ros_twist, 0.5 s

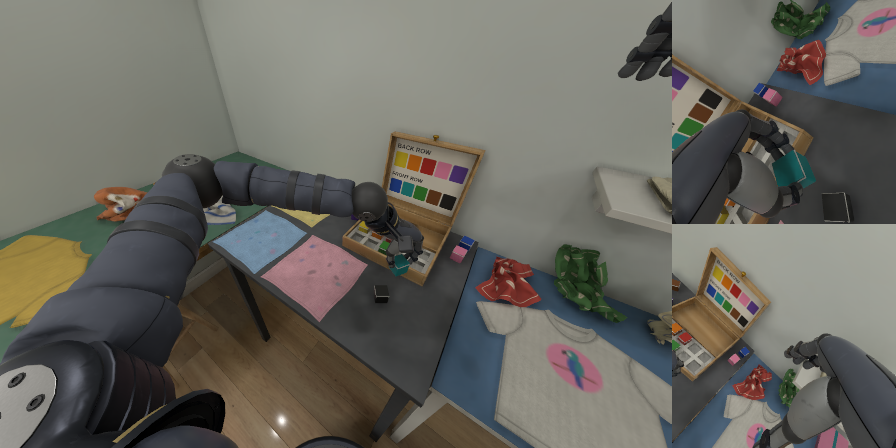R 490 -140 1350, 0 0 -100, 100 0 0, 96, tips 15 -12 123, 21 106 124, 4 106 125, -13 107 122, -28 104 102. L 535 48 943, 0 0 -100, -74 68 0, 31, tips 15 -23 124, 24 -69 125, 6 -69 125, -10 -42 56, -22 -42 51. Base. Head 25 40. Camera 127 36 1377, 69 32 -64, 42 -91 0

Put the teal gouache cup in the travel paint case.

right_twist: {linear: {x: 0.000, y: 0.000, z: 0.000}, angular: {x: 0.00, y: 0.00, z: 0.00}}
right_gripper: {position: 0.096}
right_thumb: {thumb_x: 0.000, thumb_y: 0.000, thumb_z: 0.000}
right_index: {index_x: 0.000, index_y: 0.000, index_z: 0.000}
right_middle: {middle_x: 0.000, middle_y: 0.000, middle_z: 0.000}
right_ring: {ring_x: 0.000, ring_y: 0.000, ring_z: 0.000}
right_little: {little_x: 0.000, little_y: 0.000, little_z: 0.000}
left_twist: {linear: {x: 0.150, y: 0.124, z: 0.000}, angular: {x: 0.00, y: 0.00, z: 0.63}}
left_gripper: {position: 0.017}
left_thumb: {thumb_x: 0.000, thumb_y: 0.000, thumb_z: 0.000}
left_index: {index_x: 0.000, index_y: 0.000, index_z: 0.000}
left_middle: {middle_x: 0.000, middle_y: 0.000, middle_z: 0.000}
left_ring: {ring_x: 0.000, ring_y: 0.000, ring_z: 0.000}
left_little: {little_x: 0.000, little_y: 0.000, little_z: 0.000}
cmd_vel: {linear: {x: 0.000, y: 0.000}, angular: {z: 0.000}}
head: {pan: 0.00, tilt: 0.00}
